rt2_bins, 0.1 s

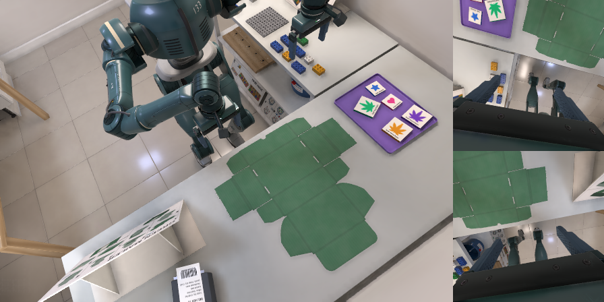R 499 -113 1079, 0 0 -100, 0 -100 0, 110. L 429 274 1121, 0 0 -100, 0 -100 0, 110. Base. Camera 895 -234 1765, -43 13 -89, 55 83 -14

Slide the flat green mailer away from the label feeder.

0 128 128 128 128 128 128 0 128 128 128 128 128 128 0 133 136 126
